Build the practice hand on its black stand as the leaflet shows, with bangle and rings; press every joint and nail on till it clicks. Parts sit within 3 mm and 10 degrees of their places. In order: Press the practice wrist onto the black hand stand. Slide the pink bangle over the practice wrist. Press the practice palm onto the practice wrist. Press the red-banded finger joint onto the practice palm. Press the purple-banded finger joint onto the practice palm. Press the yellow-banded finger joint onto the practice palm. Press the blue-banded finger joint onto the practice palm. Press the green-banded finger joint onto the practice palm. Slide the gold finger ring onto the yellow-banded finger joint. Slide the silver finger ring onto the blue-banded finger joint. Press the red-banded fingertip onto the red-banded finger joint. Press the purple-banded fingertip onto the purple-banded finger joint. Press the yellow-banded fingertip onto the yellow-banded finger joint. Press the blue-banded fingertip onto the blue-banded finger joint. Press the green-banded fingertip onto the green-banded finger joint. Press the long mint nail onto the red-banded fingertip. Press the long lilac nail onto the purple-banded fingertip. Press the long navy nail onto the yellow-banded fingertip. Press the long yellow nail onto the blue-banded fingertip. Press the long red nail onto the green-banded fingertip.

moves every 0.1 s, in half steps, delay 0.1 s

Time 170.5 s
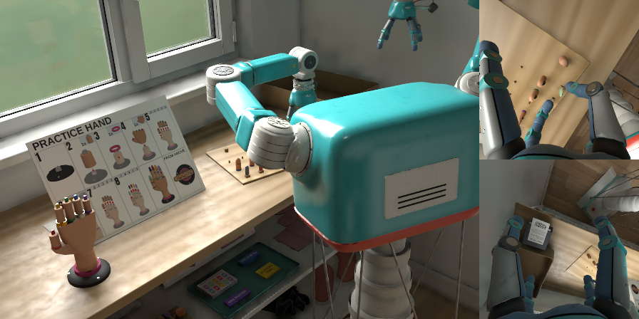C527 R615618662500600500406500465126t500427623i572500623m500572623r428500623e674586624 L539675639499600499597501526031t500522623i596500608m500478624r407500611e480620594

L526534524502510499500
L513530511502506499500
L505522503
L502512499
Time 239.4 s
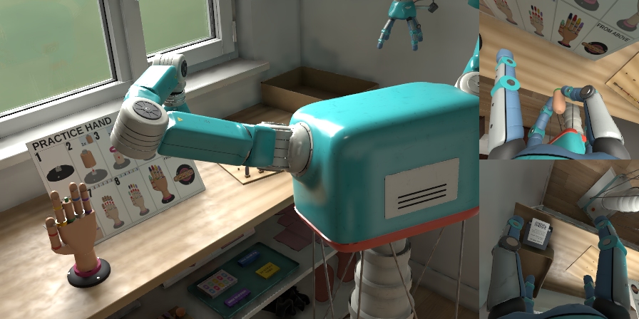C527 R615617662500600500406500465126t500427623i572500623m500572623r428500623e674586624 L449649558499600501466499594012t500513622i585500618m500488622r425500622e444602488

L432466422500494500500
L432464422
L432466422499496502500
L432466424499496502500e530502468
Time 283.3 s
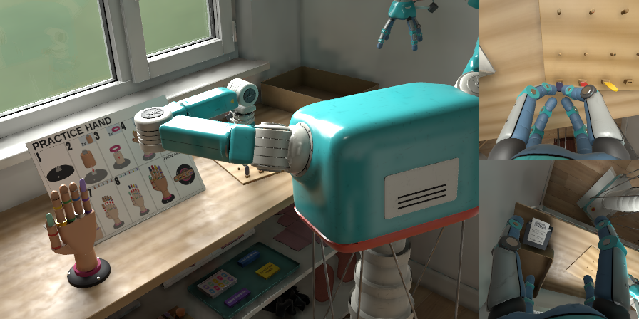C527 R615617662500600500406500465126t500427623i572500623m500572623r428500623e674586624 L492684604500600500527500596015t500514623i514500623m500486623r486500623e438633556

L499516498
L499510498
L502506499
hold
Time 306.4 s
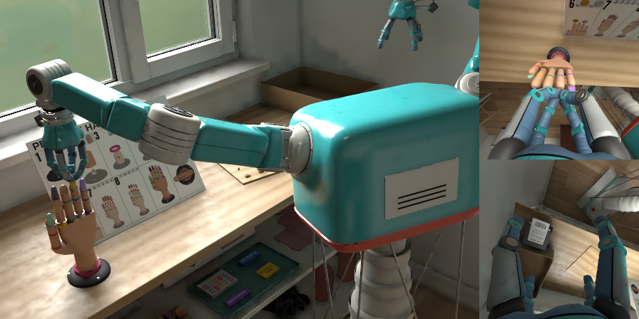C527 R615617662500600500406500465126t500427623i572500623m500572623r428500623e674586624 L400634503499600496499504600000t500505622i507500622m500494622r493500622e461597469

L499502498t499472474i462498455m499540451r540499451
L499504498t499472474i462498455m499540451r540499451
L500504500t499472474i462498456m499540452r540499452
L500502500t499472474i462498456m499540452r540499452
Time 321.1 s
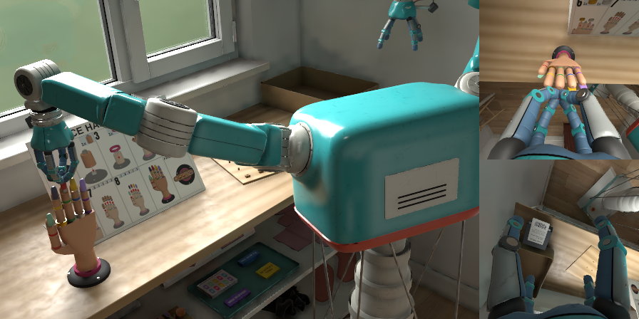C527 R615617662500600500406500465126t500427623i572500623m500572623r428500623e674586624 L396633499500600495502505600000t500506621i506500622m500494622r493500621e460595472

L500502500i461498455r539498452
L500504500i461498455r539498453
L499508498i461498455r539498453
Lt500473475i461498455m499540453r539498453
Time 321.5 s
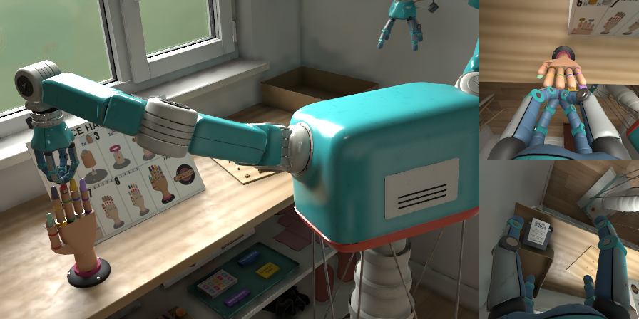C527 R615617662500600500406500465126t500427623i572500623m500572623r428500623e674586624 L396633499500600495501505600000t500506621i506500622m500494622r493500621e460595472

Li461498455m499540453r539498453
Li461498455m499540453r539498453
Li461498455m499540453r539498453
L500506500i461498455m499540453r539498453
L501498498i461498456m499540453r539498453
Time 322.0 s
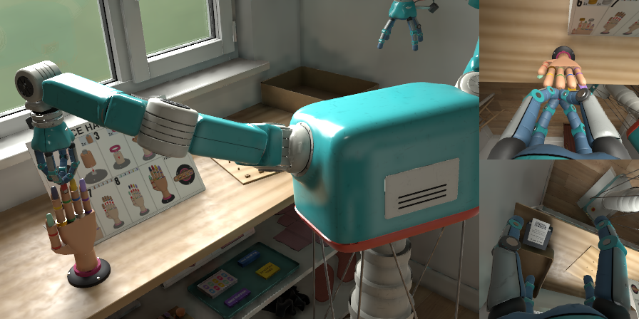C527 R615618662500600500406500465126t500427623i572500623m500572623r428500623e674586624 L396633499500600495501505600000t500506621i506500622m500494622r493500621e460595472

L503490495i461498456m499540453r539498453
L503490495t499473476i461498456m499540452r539498453
L503492497i461498456m499540452r539498453
Li461498456m499540452r539498453
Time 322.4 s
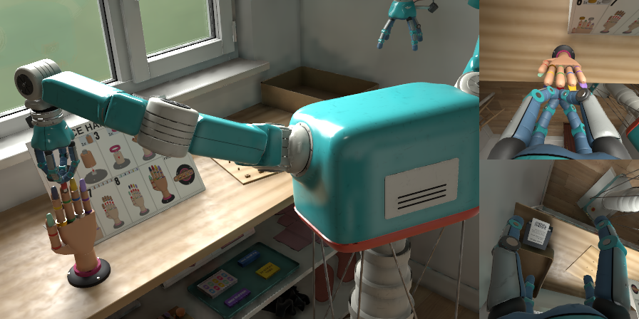C527 R615617662500600500406500465126t500427623i572500623m500572623r428500623e674586624 L396632498500600495501505600000t500506621i506500622m500494622r493500621e461595472

Li461498455m499540452r539498452
L500498500i461498455m499540452r539498452
Li461498456r539498453
L498500501501500502500i461498456r539498453
L499502502i461498456r539498453
Li461498455m499540452r539498452
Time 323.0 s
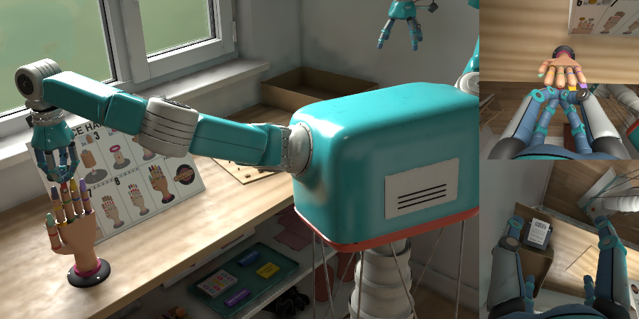C527 R615617662500600500406500465126t500427623i572500623m500572623r428500623e674586624 L396632499499600495501505600000t500506621i506500622m500494622r493500621e461595471

L500500500i461498455m499540452r539498452
L500502500i461498455m499540452r539498452
L500502500i461498455m499540452r539498452
Li461498455m499540452r539498452
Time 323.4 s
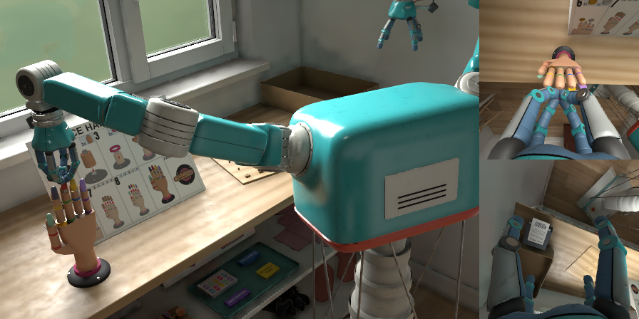C527 R615617662500600500406500465126t500427623i572500623m500572623r428500623e674586624 L396633499499600495501505600000t500506621i506500622m500494622r493500621e461595471

L499502498i461498455m499540452r539498452
L499504498i461498455m499540452r539498452
L500506500i461498456m499540453r539498452
L500508500i461498456m499540453r539498452
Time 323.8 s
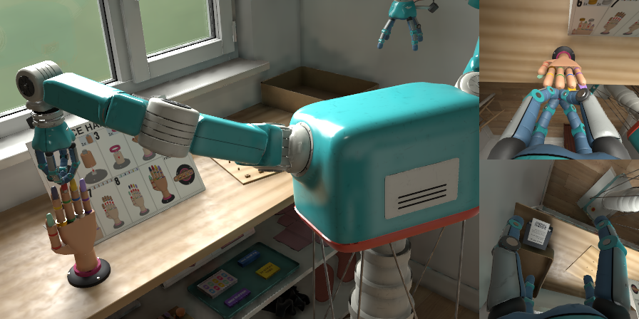C527 R615617662500600500406500465126t500427623i572500623m500572623r428500623e674586624 L396633499499600495501505600000t500506621i506500622m500494622r493500621e461595471

Lt499473476i461498456m499540453r539498452
L498508499500502500500i461498456m499540453r539498452
Li461498456m499540453r539498452
Li462498456m499540453r539498452
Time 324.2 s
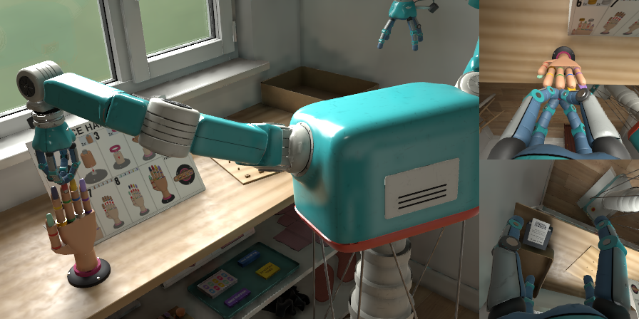C527 R615618662500600500406500465126t500427623i572500623m500572623r428500623e674586624 L396633499498600496502504600000t500506621i506500622m500494622r493500621e461595471

Li462498456m499540453r539498452
L501500498t499473477i462498456m499540453r539498452
L503492495t499473477i462498456m499540453r539498452
L503490495t499473477i462498456m499540452r539498452
Lt499473476i462498456m499540452r539498452
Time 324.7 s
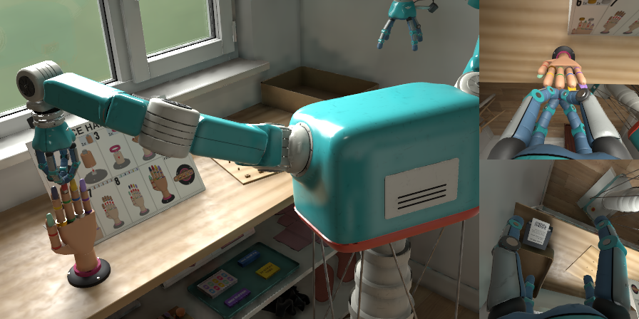C527 R615617662500600500406500465126t500427623i572500623m500572623r428500623e674586624 L396633499499600495502505600000t500506621i506500622m500494622r493500621e461595471

Lt499473476i462498456m499540452r539498452
Lt499473476i462498456m499540452r539498452
Li462498456m499540452r539498452
L500498500i462498456m499540452r539498452
L498500501t499473477i462498456m499540453r539498452
Lt499473477i462498456m499540453r539498452
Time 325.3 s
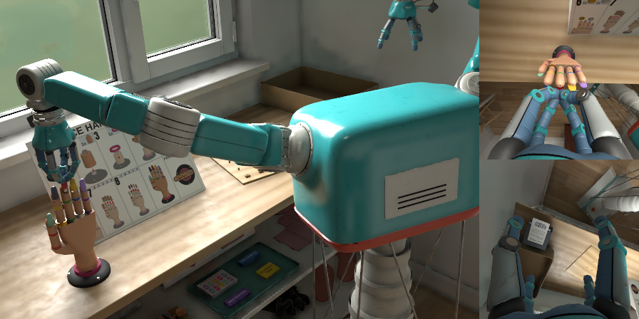C527 R615617662500600500406500465126t500427623i572500623m500572623r428500623e674586624 L397632498499600495502505600000t500506621i506500622m500494622r493500621e461595471

L498500501i462498456m499540452r539498452
L499500502t499473477i462498456m499540452r539498452
Li462498456m499540452r539498452
L500502500t499473477i462498456m499540453r539498452
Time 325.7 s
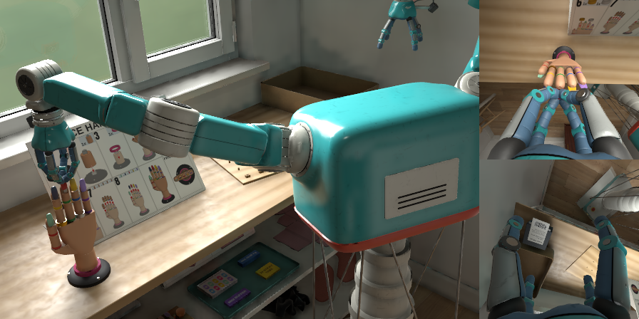C527 R615617662500600500406500465126t500427623i572500623m500572623r428500623e674586624 L396633499499600495502505600000t500506621i506500622m500494622r493500621e461595471

Lt499473477i462498456m499540453r539498452
L499502498t499473477i462498456m499540452r539498452
L499504498t499473477i462498456m499540452r539498452
L500506500t499473477i462498456m499540453r539498452
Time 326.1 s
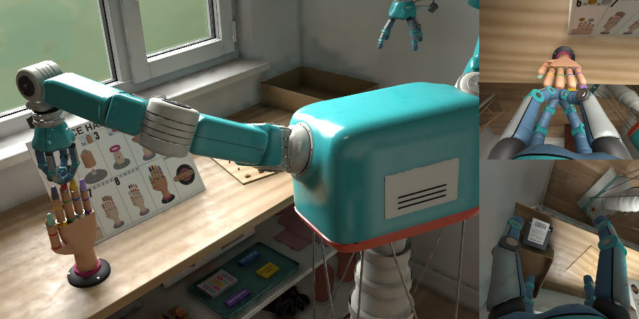C527 R615617662500600500406500465126t500427623i572500623m500572623r428500623e674586624 L396633499499600495502505600000t500506621i506500622m500494622r493500621e461595471

L500508500t499473477i462498456m499540453r539498452
Lt499473477i462498456m499540453r539498452
Lt499473477i462498456m499540453r539498452
L498508499t499474477i462498456m499540453r539498452
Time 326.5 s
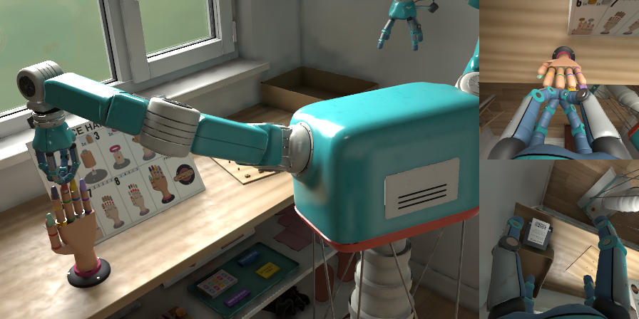C527 R615617662500600500406500465126t500427623i572500623m500572623r428500623e674586624 L396633499498600496502504600000t500506621i506500622m500494622r493500621e461595471

Lt499474477i462498456m499540453r539498452
Lt499474477i462498456m499540453r539498452
L501500498t499474477i462498456m499540453r539498452
L503492495t499474477i462498456m499540453r539498452
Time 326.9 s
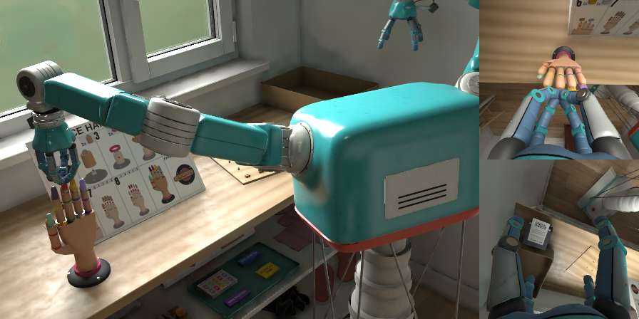C527 R615618662500600500406500465126t500427623i572500623m500572623r428500623e674586624 L396633499498600496502504600000t500506621i506500622m500494622r493500621e461595471

L503490495t499474477i462498456m499540452r539498452
Lt499474477i462498456m499540452r539498451
Lt499474477i462497456m499540452r539498451
Lt499474477i462497456m499540452r539498451
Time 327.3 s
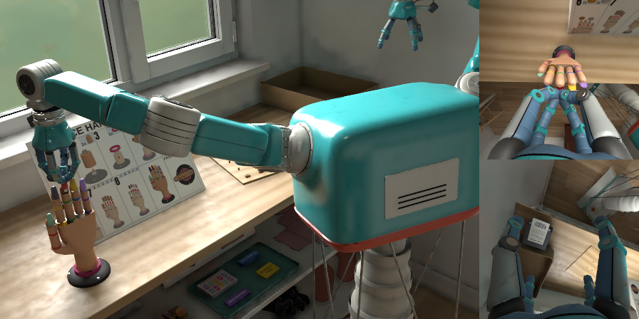C527 R615617662500600500406500465126t500427623i572500623m500572623r428500623e674586624 L397632498499600495502505600000t500506621i506500622m500494622r493500621e462595471

Lt499474477i462497456m499540452r539498451
L498498501499500502500t499474477i462497456m499540452r539498451
L497500503497500503500t499474477i462497456m499540452r539498451
L499500502496500501500t499474477i462497456m499540452r539498451
L500502500t499474477i462497456m499540452r539498451
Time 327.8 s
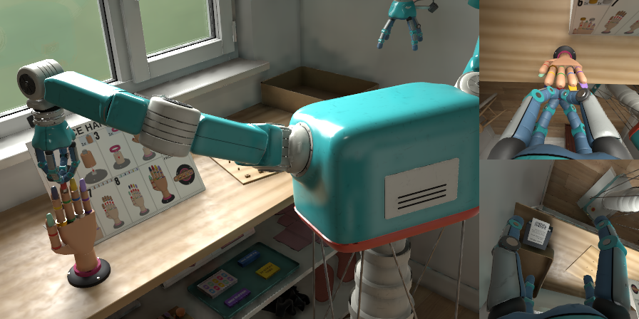C527 R615617662500600500406500465126t500427623i572500623m500572623r428500623e674586624 L396632498498600494502506600000t500506621i506500622m500494622r493500621e462594471

L499502498t499474477i462497456m499540452r539498451
L499502498t499474477i462497456m499540452r539498451
L500502500t499474477i462497456m499540452r539498451
L500502500i462497457m499540453r539498452
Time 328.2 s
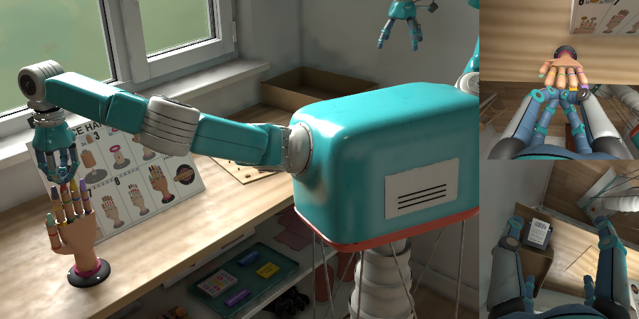C527 R615617662500600500406500465126t500427623i572500623m500572623r428500623e674586624 L396633498498600493502507600000t500506621i506500622m500494622r493500621e461594471

L499504498t499474477i462497456m499540453r539498451
L499504498t499474477i462497456m499540452r539498451
Lt499474477i462497456m499540452r539498451
L502500499t499474477i462497456m499540452r539498451
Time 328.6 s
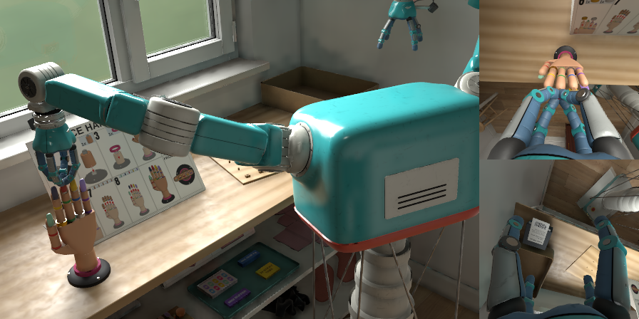C527 R615617662500600500406500465126t500427623i572500623m500572623r428500623e674586624 L396634499498600493502507600000t500506621i506500622m500494622r493500621e461595471

Lt499474478i462497457m499540453r539498452
Lt499474478i462497457m499540453r539498452
Lt499474477i462497456m499540452r539498451
L499502498t499474477i462497456m499540452r539498451
L499506498t499474477i462497456m499540452r539498451
L499510498t499474477i462497456m499540453r539498451
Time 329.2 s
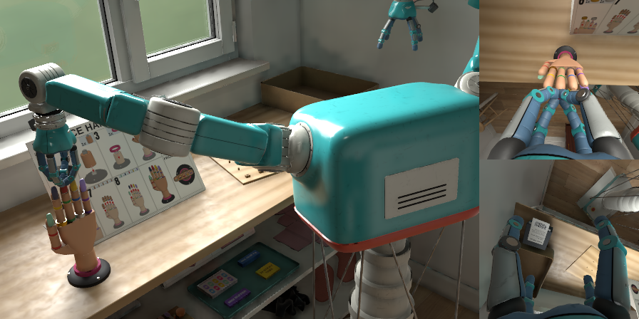C527 R615617662500600500406500465126t500427623i572500623m500572623r428500623e674586624 L396635499497600493502507600000t500506621i506500622m500494622r493500621e462595471

L499514498t499474477i462497456m499540453r539498451
L499518498t499474478i462497457m499540453r539498451
L498522501t499474478i462497457m499540453r539498451
Lt500471473i461500454r539500456
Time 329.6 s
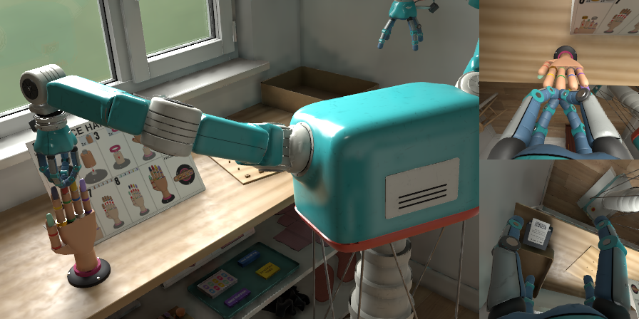C527 R616618662500600500406500465126t500427623i572500623m500572623r428500623e674586624 L396635498497600494502506600000t500506621i506500621m500494622r493500621e462595471

hold
L496512501e496508499
L498506501
L498504501
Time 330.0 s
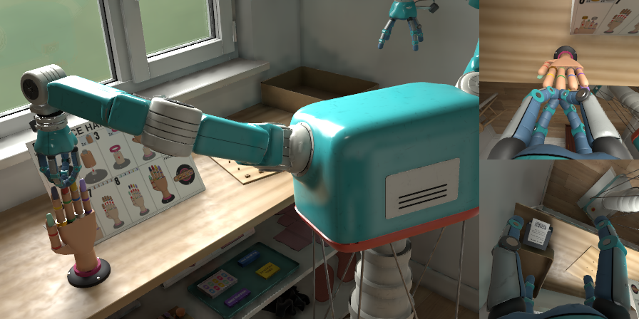C527 R616618662500600500406500465126t500427623i572500623m500572623r428500623e674586624 L396635498497600494502507600000t500506621i506500621m500494622r493500621e462595470

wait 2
L499502498t500484488i475500480m500526480r525500481
L499500498t500501500i499500500m500501500r501500500
Lt500501500i501500500m500499500r499500500
Lt500502500i502500500m500498500r498500500
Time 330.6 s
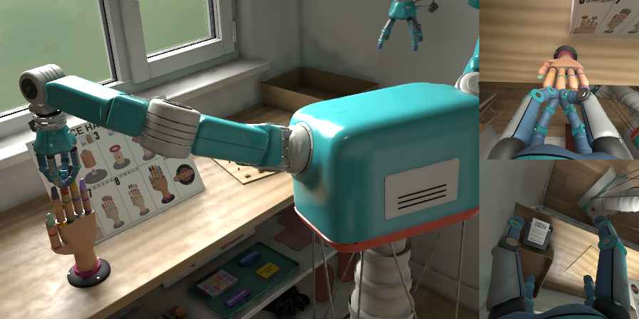C527 R615617662500600500406500465126t500427623i572500623m500572623r428500623e674586624 L396635498497600493502507600000t500507621i507500622m500493622r492500622e462595471

L500502500t500503499i503500499m500497499r497500499
L500500500t500509501i509500500m500491500r492500500
L500490500t500520501i521500500m500480500r481500500
L502474499t500528501i526500501m500474501r475500501
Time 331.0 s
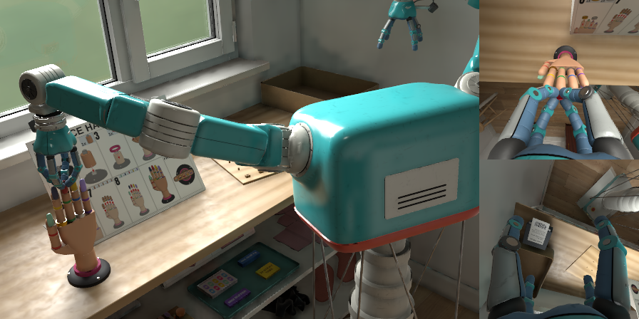C527 R615617662500600500406500465126t500427623i572500623m500572623r428500623e674586624 L396635498498600493502507600009t500511621i511500622m500489622r488500622e461595471

L503454497t500520501
L509438493
L522444483
L537460475
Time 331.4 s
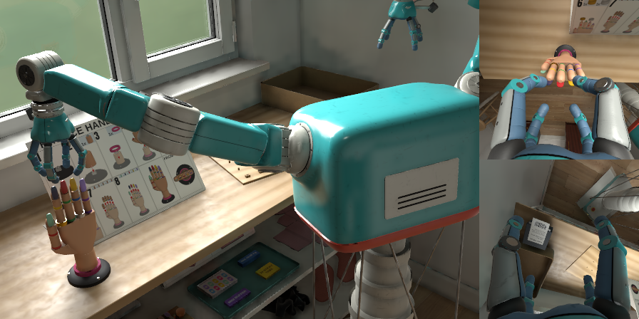C527 R615617662500600500406500465126t500427623i572500623m500572623r428500623e674586624 L397626498497600493502507600057t500536623i534500623m500465623r465500623e461594472

L538478474
L533490476e528504475
L524498483e514514477
L515500487e505520482
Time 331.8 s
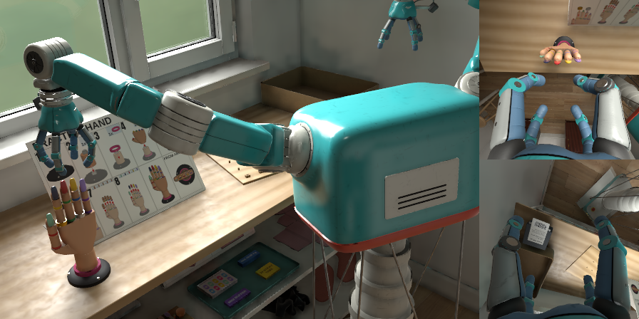C527 R615617662500600500406500465126t500427623i572500623m500572623r428500623e674586624 L404621493497600493502507600060t500537623i536500623m500463623r463500623e468592468

L507500494e500514492
hold
hold
hold
